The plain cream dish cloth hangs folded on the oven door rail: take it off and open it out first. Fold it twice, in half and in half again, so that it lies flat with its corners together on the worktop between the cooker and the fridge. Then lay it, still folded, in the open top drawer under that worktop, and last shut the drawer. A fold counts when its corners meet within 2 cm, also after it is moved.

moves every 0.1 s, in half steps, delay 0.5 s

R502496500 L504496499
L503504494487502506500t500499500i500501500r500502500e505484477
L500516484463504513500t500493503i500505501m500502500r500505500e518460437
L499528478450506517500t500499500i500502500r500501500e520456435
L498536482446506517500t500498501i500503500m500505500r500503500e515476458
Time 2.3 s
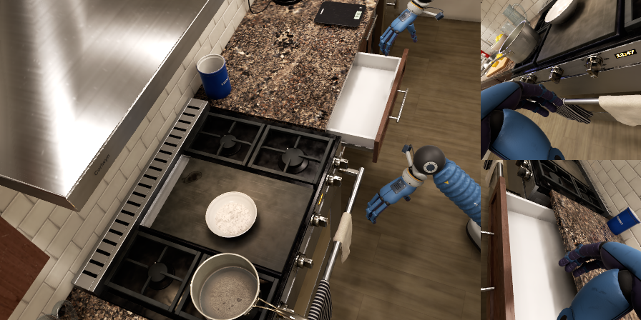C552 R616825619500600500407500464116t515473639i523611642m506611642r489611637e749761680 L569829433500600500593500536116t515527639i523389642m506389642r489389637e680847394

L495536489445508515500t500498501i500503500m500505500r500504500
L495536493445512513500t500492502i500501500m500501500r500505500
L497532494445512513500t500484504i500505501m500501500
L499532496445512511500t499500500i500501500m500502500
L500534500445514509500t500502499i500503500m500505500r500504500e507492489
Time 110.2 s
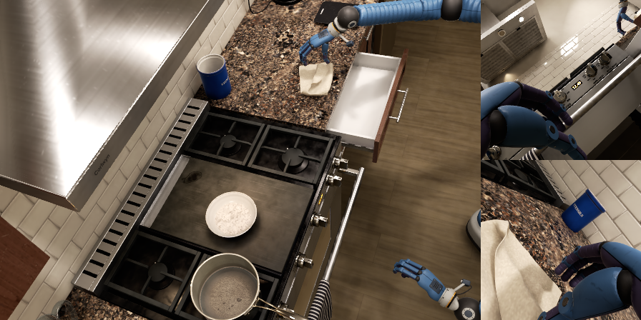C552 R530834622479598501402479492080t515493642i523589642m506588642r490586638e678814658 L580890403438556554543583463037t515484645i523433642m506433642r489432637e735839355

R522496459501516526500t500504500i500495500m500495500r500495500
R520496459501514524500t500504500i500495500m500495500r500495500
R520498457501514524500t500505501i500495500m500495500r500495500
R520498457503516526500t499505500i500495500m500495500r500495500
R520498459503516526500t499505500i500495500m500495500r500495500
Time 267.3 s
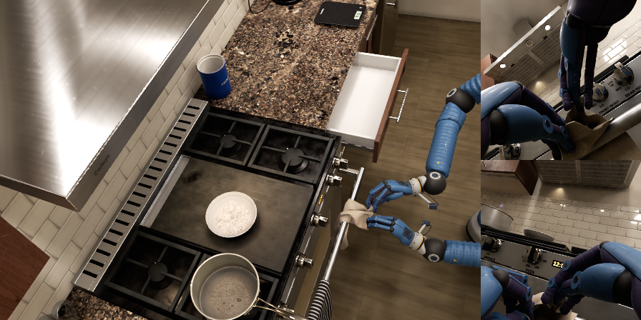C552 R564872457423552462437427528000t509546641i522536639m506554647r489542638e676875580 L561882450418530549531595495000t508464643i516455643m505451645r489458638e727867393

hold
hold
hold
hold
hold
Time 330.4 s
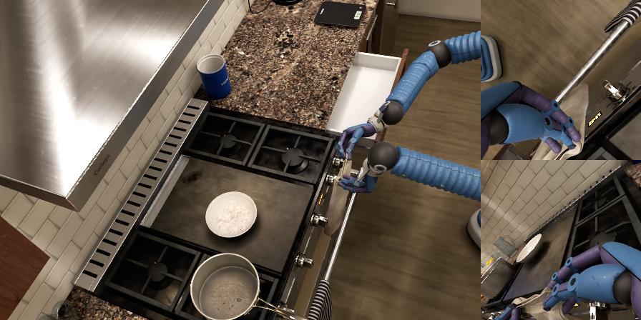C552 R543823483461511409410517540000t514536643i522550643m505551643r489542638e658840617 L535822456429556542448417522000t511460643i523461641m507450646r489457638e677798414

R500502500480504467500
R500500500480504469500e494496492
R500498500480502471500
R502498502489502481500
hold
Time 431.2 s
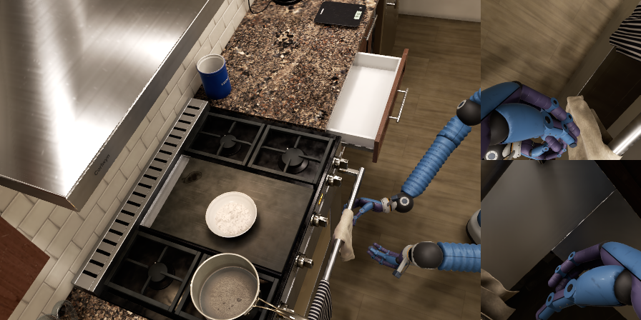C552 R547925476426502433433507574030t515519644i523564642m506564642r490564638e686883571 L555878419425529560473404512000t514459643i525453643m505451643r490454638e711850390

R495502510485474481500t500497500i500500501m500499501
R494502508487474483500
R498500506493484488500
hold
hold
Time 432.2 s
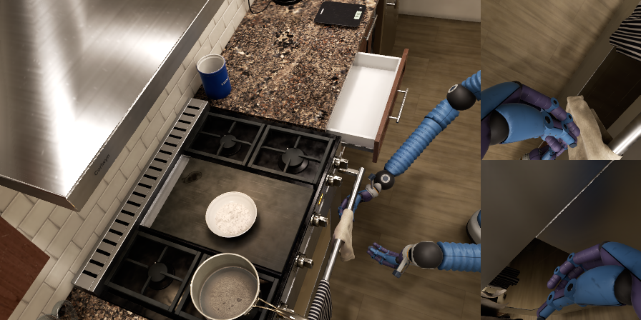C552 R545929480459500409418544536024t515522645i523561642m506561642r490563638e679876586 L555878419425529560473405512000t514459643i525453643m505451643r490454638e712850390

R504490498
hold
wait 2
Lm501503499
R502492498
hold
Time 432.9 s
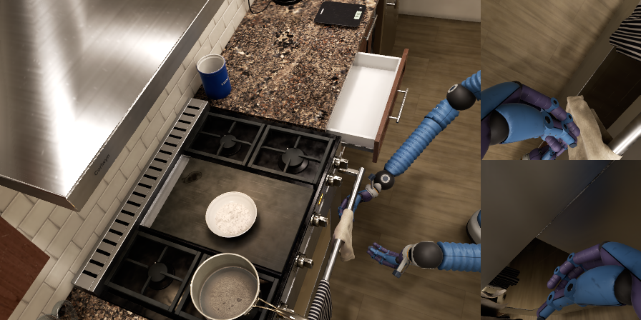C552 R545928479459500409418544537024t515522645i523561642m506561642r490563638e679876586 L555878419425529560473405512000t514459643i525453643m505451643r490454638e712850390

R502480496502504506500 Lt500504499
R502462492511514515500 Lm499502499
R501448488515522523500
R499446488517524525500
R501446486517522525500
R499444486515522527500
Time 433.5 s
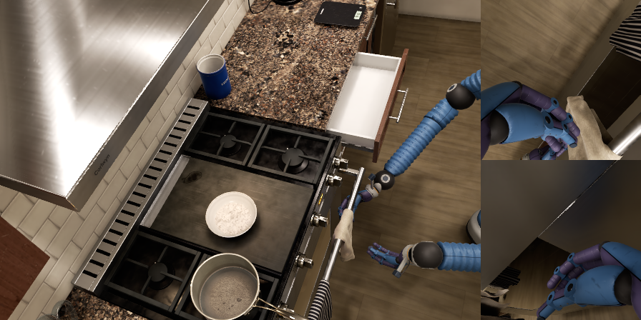C552 R545928479459500409418543537024t515522645i523561642m506561642r490563638e678876586 L555878419425529560473405512000t514460643i525453643m506452644r490454638e712850390

R499448484515524527500
R497452482515524525500
R495462480511516519500
R493474482505508510500
R493482482
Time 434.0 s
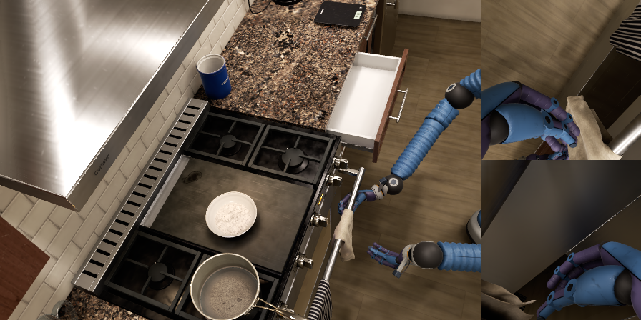C552 R544917477444503417420522555024t515522645i523561642m506561642r490563638e677875587 L555878419425529560473404512000t514460643i525453643m505452644r490454638e712850390

R493486484500500500500
R493488482
R493490480
R491490480 Lt500505499
R491488480
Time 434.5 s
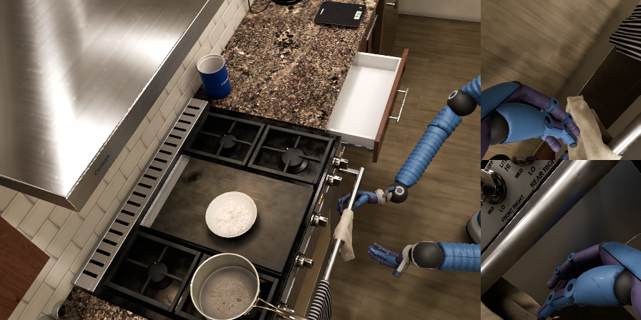C552 R541906473431500428428500569024t515522645i523561642m506561642r490563638e677877578 L555878419425529560473404512000t514460643i525453643m505452644r490454638e711850390

R493490484
hold
hold
hold
Lm501502499
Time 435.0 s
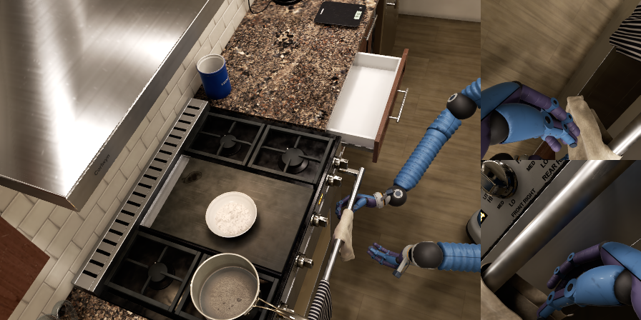C552 R539904468431500428428500569024t515522645i523561642m506561642r490563638e675876573 L555878419425529560473405512000t514460643i525453643m505452644r490454638e712850390

hold
R502498500
Re492494494
hold
hold
hold
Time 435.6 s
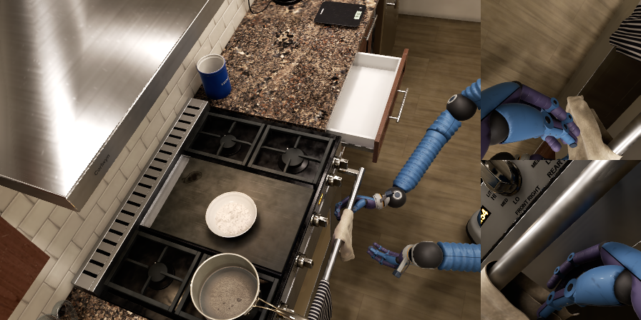C552 R538904466431500428428500569024t515522645i523561642m506561642r490563638e675875571 L555878419425529560473404512000t515460643i525453643m506452644r490454638e712850390

hold
Lm499502499
R502496502t500501500i500498500m500498500r500497500
Rm500499500
R500496504t500505500i499496499m500498499r500495500 Lm500502499
Rt500501500i500497500m500497500r500498500
R500494502t500503499i500496500m500495500r500496500
Rt500503499
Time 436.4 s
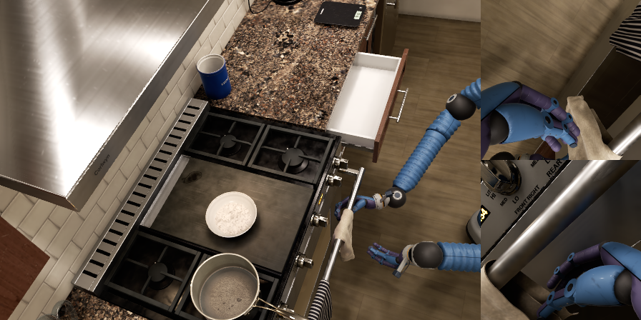C552 R538904466431500428428500569024t515522645i523561642m506561642r490562638e674875571 L555878419425529560473404512000t515460643i525453643m506452644r490454638e712850390

hold
Rt500503500i500497499m500498499
Rt500501500i500499500m500499500r500499500
Rt500502500r500498500
Rt500506500i500498499m500499500r500497500
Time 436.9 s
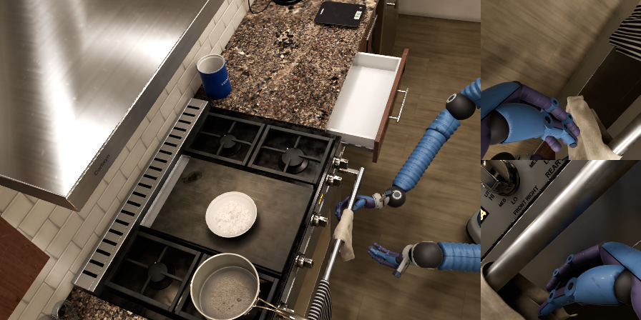C552 R538904467431500428428500569016t515525644i523556642m506556642r490556638e674875572 L555878419425529560473404512000t515460643i525453643m505452643r490454638e712850390

Rt500502500i500498500m500498500
Rt500502500i500499500m500499500r500496500
R504496498t500506499i499497499m500498499r500495500
Rt501512499i499494498m500497499
R502496500t501512499i499493498m500496499r500497500
Rt501512499i499493498m500495499r500498500
Rr500498500
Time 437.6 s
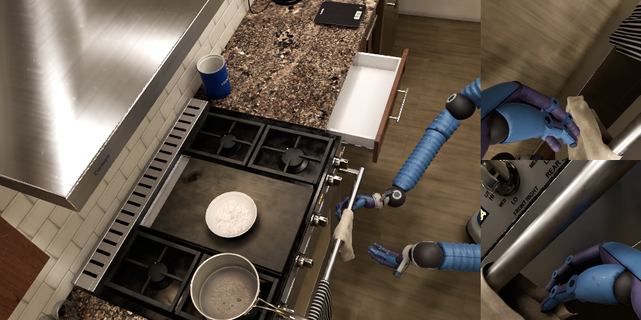C552 R538904467431500428428500569005t515533644i523552641m506553642r490552638e674875572 L555878419425529560473404512000t515460643i525453643m505452643r490454638e712850390

Ri499492497
Rt501512498r500499500
Rm500496498
Ri498492497r500499500
Rt501513499m500495498r500498500
Ri498491497
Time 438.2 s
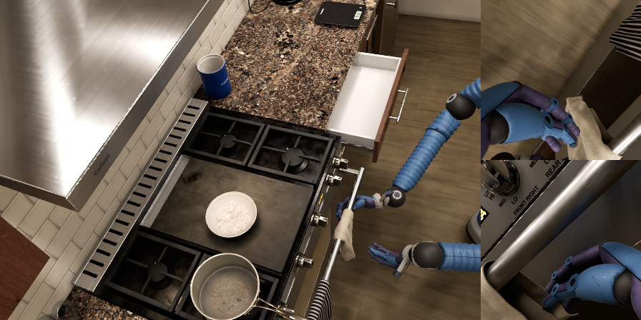C552 R538904467431500428428500569000t515536644i523550642m506550642r490546638e674875572 L555878419425529560473404512000t515460643i525453643m505452643r490454638e712850390

Lm501503499
hold
hold
hold
Lm499502499
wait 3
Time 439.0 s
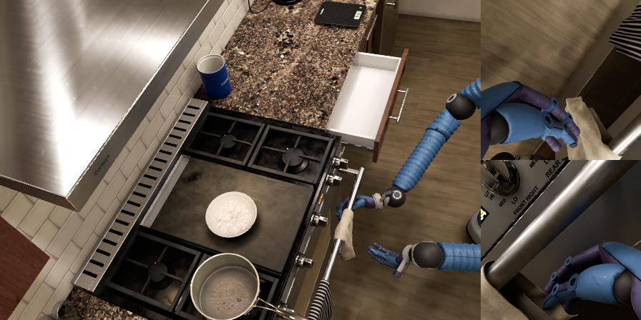C552 R538904467431500428428500569000t514536644i523549642m506550642r490543638e674875572 L555878419425529560473404512000t515460643i525453643m506452644r490454638e712850390

hold
hold
R502496498
R502500498
R502504496
R500506494
R500508494
R500508496
R500506496
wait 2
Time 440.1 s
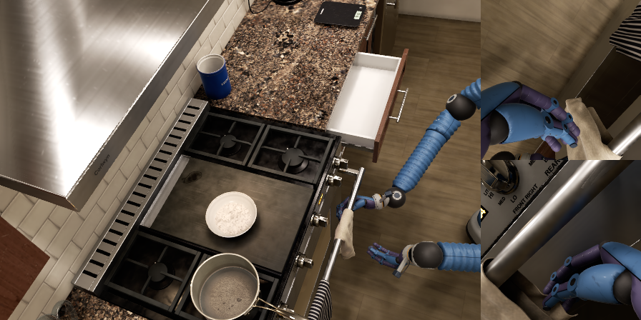C552 R538905467431500428428500569000t514536644i523549642m506550642r490543638e674875571 L555878419425529560473404512000t515460643i525453643m505452644r490454638e712850390

hold
Lt500505499
Li500501500
R502500502
R504504506
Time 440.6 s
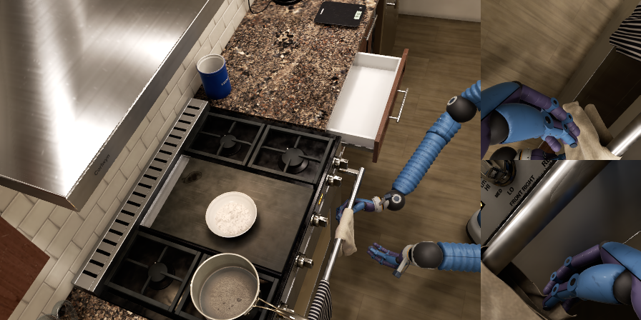C552 R537908465431500428428500569000t514536644i523549642m506550642r490543638e674875568 L555878419425529560473404512000t515460643i525453643m505452644r490454638e712850390

R507508510
R507508512
R507508512
R509508510
R506506508
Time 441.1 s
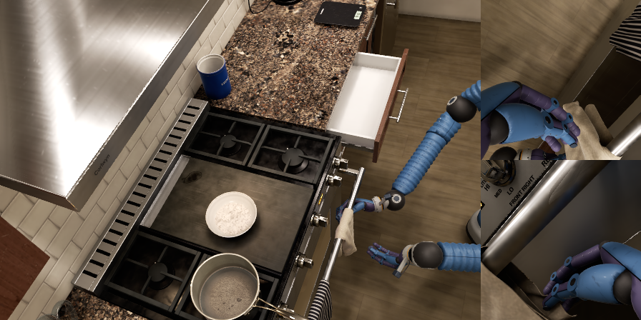C552 R537908466431500428428500569000t514536644i523549642m506550642r490543638e674875568 L555878419425529560473404512000t515460643i525453644m505452644r490454638e712850390

R504502504
hold
hold
hold
hold
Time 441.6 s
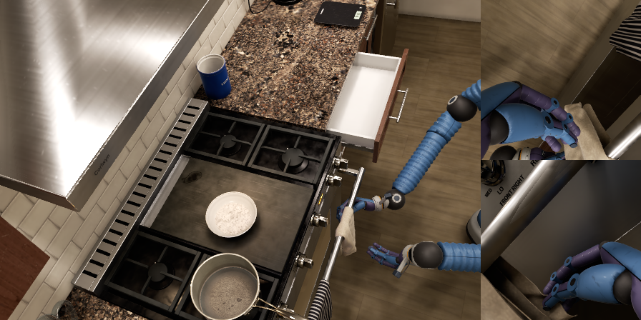C552 R538912468431500428428500569000t514536644i523549642m506550642r490543638e675876570 L555878419425529560473404512000t515460643i525453644m505452644r490454638e712850390

hold
Rt501510499i498494497m499496499r500502500
Rt501502500i499499499m499500500r500506500
Rt501495501i500503500m500503500r500509500 Lm501503498
Rt501494501i500504500m500503500r500508500
Rt500494500i500504500
Rt500497500i500502500m500501500 Lm500502499
Rt500496500i500504500m500504500r500504500
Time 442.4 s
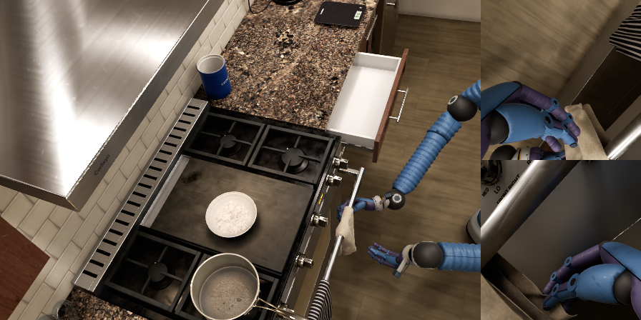C552 R539912469431500428428500569000t514536644i523549642m506550642r490544638e675876570 L555878419425529560473404512000t515460643i525453644m505452644r490454638e712850390

Rt500496500m500504500r500504500 Lt499505498
Rt500497500i500503500 Lm499502499
Rt500499500i500501500
Rt500496500i500504500m500504500r500504500
Rt500495500i500504500m500505500r500505500
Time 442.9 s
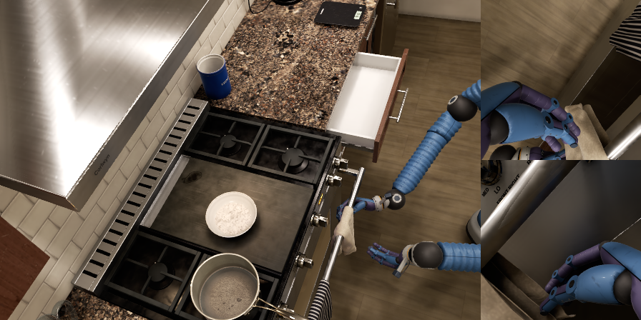C552 R539912469431500428428500569009t515529644i523553642m506553642r490553638e675876570 L555878419425529560473404512000t515460643i525453644m507452643r490454638e712850390

Rt500496500 Lt500507498
hold
R511494513
R522494529
R528498537e512506539 Li499501499
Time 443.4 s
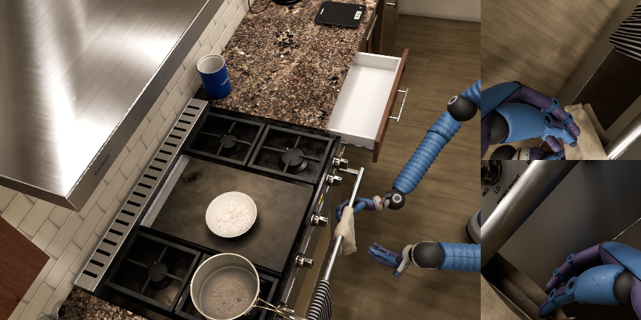C552 R539912469431500428428500569017t515526644i523558642m506558642r490558638e675876570 L555878419425529560473404512000t515459642i525453644m506452643r490454638e712850390

R530498535t500499500i500501500e512504537 Lm500502499
R529504527500504500500r500501500e517508523 L502496500
R531510518500508500500t500499500
R533518510500512500500t500498500i500502500m500502500r500502500
R532522504500514502500t500499500i500501500m500501500r500500499
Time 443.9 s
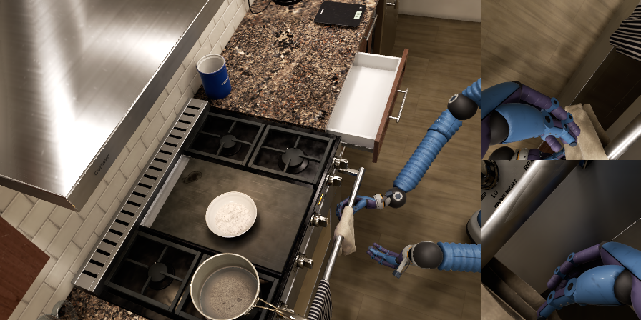C552 R541912472431500428428500569024t515522644i523561642m506562642r490562638e677877574 L555878419425529560473404512000t515458642i525453644m506451643r490454638e712850390

R534526500500514502500t500497500i500502500m500502500r500502500 Lt499508498i500501500
R534524500500514500500t500498500
R524514499500510500500
hold
hold
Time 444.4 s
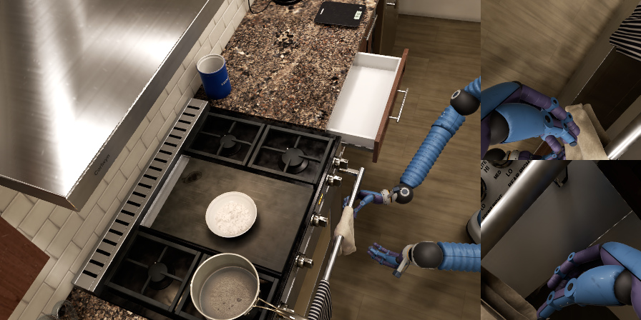C552 R548915478428501431431500572026t515521644i523562642m506562642r490563638e683880581 L555878419425529560473405512000t515458642i525452644m506451644r490454638e712850390

R500496500
hold
hold
R502494500
hold
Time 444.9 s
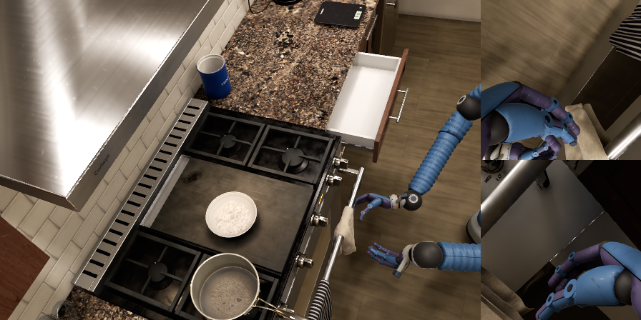C552 R554921479421500439439500579031t515518644i523564642m506564642r490565638e688884577 L555878419425529560473404512000t515458642i525452644m506451644r490454638e711850390

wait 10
Li499502499
hold
hold
hold
hold
Lm499502500
hold
Lt499509498
Lm500502499
hold
hold
hold
Li500501500
hold
Lm501502499
hold
hold
R498498494496496504500t500501500i500499500m500499500r500498500 L493498528
R493500488494492506500t500504500i500498499r500497500 L487500555
R489502487494490506500t500501500i500499500m500498500r500498500 L482500569
R491504486492490506500t500503500i500497500m500496500r500497500 L483502565
R491502486492490508500t500504500i500498500m500498499 L483502567
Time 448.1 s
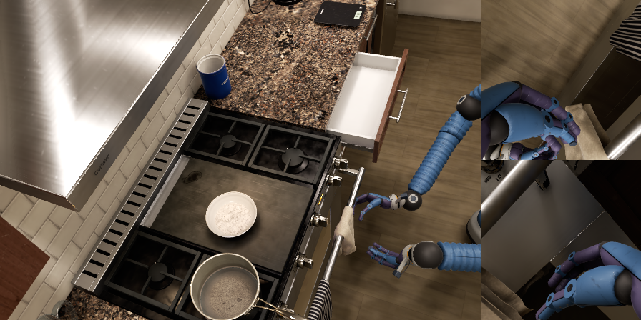C552 R554921479421500439439500579031t515518644i523564642m506564642r490565638e688884577 L555878419425529560473404512000t515458642i526452644m506451644r490454638e711850390

R491500486494488508500t500501500i500499500m500499500 L483502565i499502499
R491500486494490506500t500502500i500497500m500498500r500498500 L481500563e472486537
R491498486494492506500t500503500i500499500m500499500r500498500 L483502557
R491498480496494504500t500508500i500497499m500498499 L486500537
R491498478t500502500i500498500m500498500r500498500 L489500519
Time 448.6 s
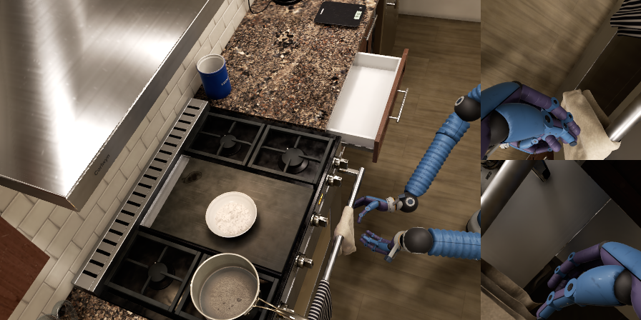C552 R552922476426492433433501574025t515521644i523561642m506561642r490562638e685882574 L551879434425529560473404512000t515458642i526452644m506451644r490454638e707851397

R493496474t500501500i500499500m500499500 L488500509
R493496474t500505500i499497500m500498500 L488502507
R491496476t500499500i500499501 L488502507
R491494478t500503500i500499500m500499500r500496500 L490502509t500497497i498507498m500505498r500504500
R497494486t500496500r500499500 L494500504t500490496i497510496m500506497
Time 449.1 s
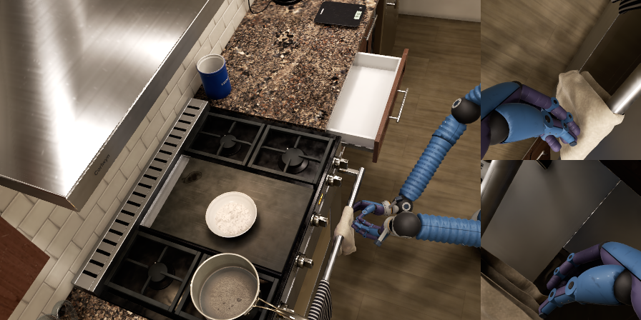C552 R549923471432485428428500569015t515528644i523558641m506559642r490559638e680880569 L546880448425529560473404512000t515458642i525452644m506451644r490454638e702849406

Rr500501500 Lt501486496i497511496m500508496
Lt502486496i496510496
Ri500500501r500501500
hold
Lt502487497
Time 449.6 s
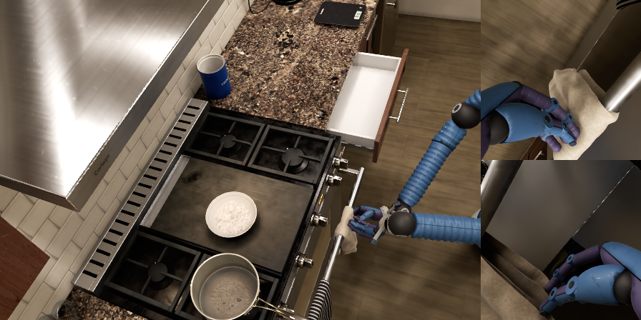C552 R547922465432485428428500569012t515530645i523556642m506557642r490555638e678878561 L543882449425529560473405512000t515457642i525455643m506451644r490456638e699847410

Li497508496
Lm500509495
hold
Lt502486498
hold
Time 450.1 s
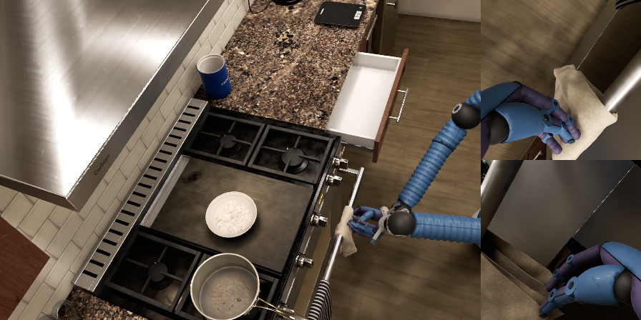C552 R547922465432485428428500569015t515527645i523556643m506557642r490557638e678878561 L542882450425529559473404512000t514454641i524457642m506450644r490458638e698846410

hold
hold
hold
hold
hold
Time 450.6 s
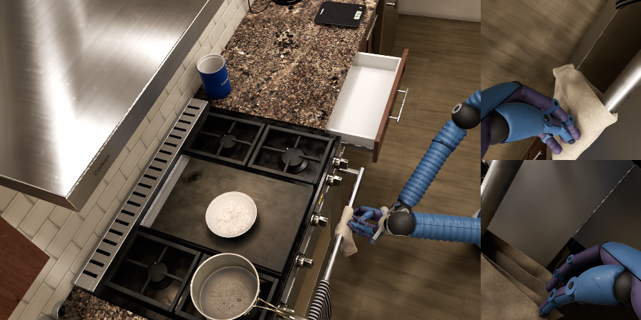C552 R547923465432485428428500569015t515527645i523556643m506557642r490557638e678878561 L542882450425529559473404512000t514455642i524458642m506451644r490458638e698846411

hold
hold
R492494502t500501500i500499500m500499501r500498500
R482494507t500502500i500498499m501500500r500497500
R480492505t500506500i500496498m500499499r500494500
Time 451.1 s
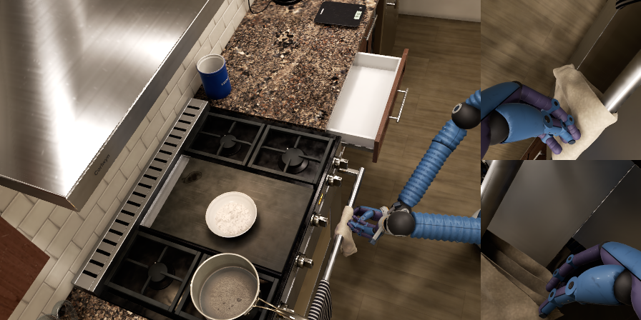C552 R547923465432485428428500569015t515527645i523556643m506557642r490557638e678878561 L542882450425529560473404512000t514455642i524458642m506451644r490458638e698846411

R484492503t500502500i500498500m500497500r500498500e481484483
R488488495t500501500i500499500m500499500r500498500
R493486490t501506499i500497499m500498499r500497500
R501482490498500502500t501512499i499493497m500496498r500496500
R504476494494500506500t501512499
R504472496494500506500t500506500i499496500m500496500r500496500
